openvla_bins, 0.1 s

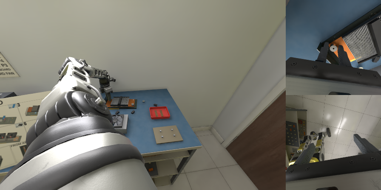R 394 327 -83, 0 81 58, 54 49 -68, 110. L -279 29 781, 0 81 58, 68 42 -59, 28. Base. Head 57 36. Camera 1360, 0 -81 -58

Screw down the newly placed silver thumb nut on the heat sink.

128 128 128 128 128 128 255 128 128 128 128 92 102 64 128 128 128 128 128
